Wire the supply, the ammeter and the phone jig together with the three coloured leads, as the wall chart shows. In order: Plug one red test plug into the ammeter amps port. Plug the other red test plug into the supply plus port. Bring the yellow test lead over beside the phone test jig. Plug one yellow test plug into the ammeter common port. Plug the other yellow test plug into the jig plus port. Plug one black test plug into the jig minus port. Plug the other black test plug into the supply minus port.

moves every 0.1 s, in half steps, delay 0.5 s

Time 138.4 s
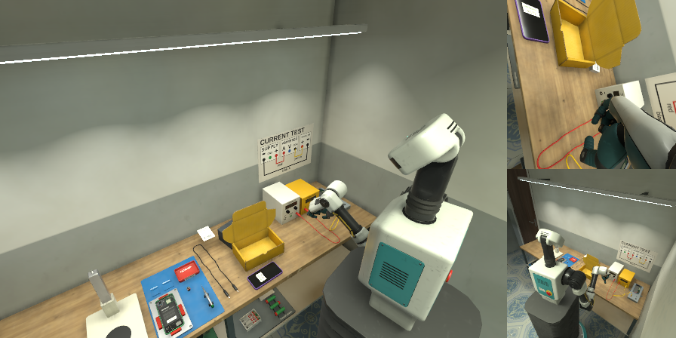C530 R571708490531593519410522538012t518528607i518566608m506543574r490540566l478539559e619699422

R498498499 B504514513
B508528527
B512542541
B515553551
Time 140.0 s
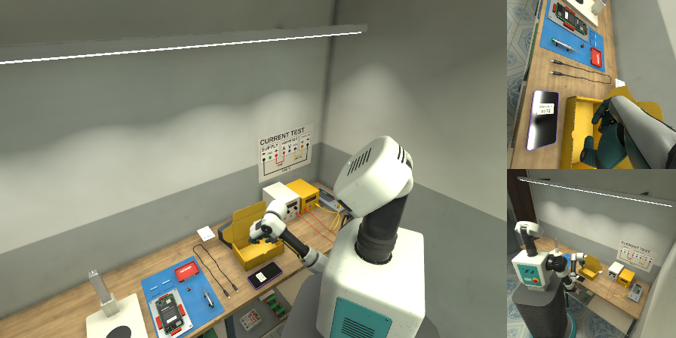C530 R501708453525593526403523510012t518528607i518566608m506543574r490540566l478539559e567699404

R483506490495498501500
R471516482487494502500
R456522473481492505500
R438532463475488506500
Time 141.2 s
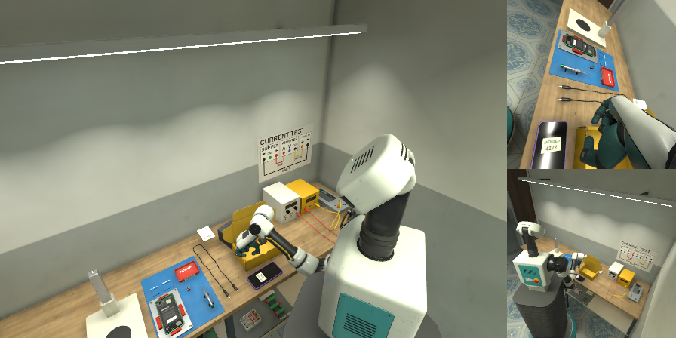C530 R482720441517599500402517491012t518528607i518566608m506543574r490540566l478539559e555698401

R466536503479490508500
R477524503485494505500
R487512502491496504500
R496504500
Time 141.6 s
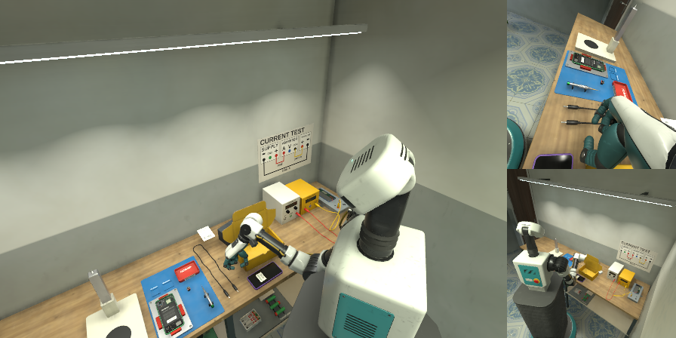C530 R471730436513597481403509479012t518528607i518566608m506543574r490540566l478539559e550695404

hold
hold
hold
hold
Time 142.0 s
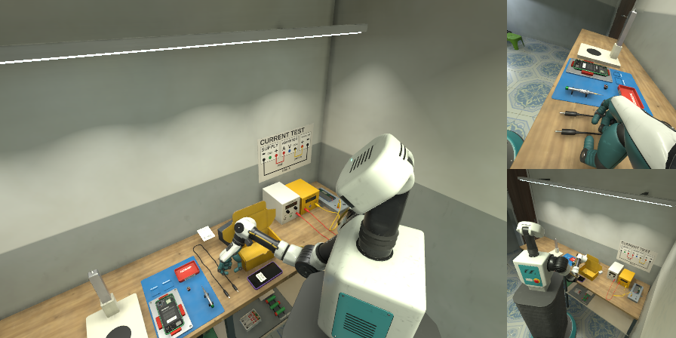C530 R464737436511594467404501471012t518528607i518566608m506543574r490540566l478539559e544691412

R502502492500498500500
R507510485498498499500
R514526473496496500500
R518536466494494499500
R517540464494494499500
R513534471
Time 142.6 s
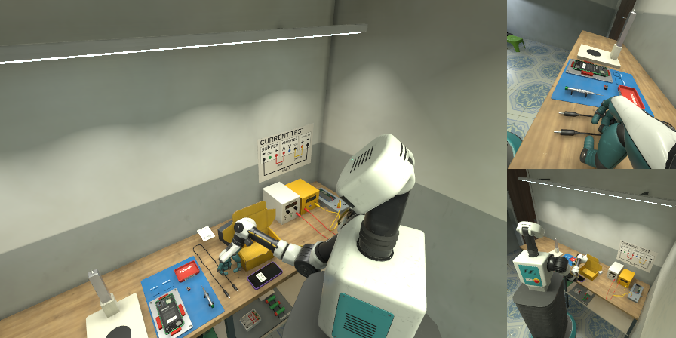C530 R464737436510594467404500471012t518528607i518566608m506543574r490540566l478539559e544691412

R508528479498498499500
R504522486
R497512493500500500500
R496504495
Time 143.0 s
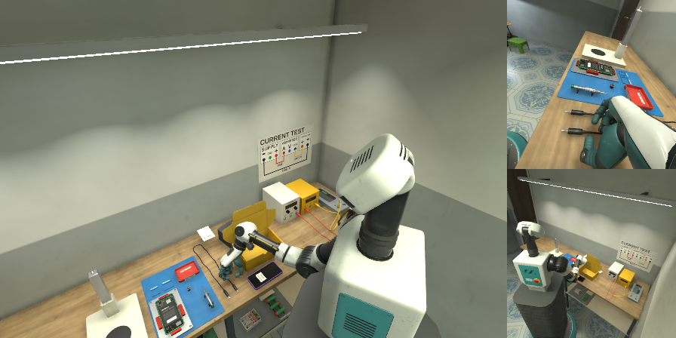C530 R467743431512593465405500468012t518528607i518566608m506543574r490540566l478539559e545692409

R496500495
R498500496
Rt499500500
hold
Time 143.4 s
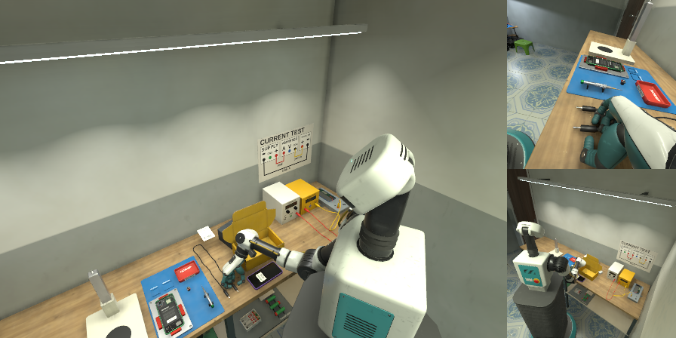C530 R468749428513592463406500467012t518528607i518566608m506543574r490540566l478539559e545693408

hold
Rt499505500i500495500
hold
Ri501495500
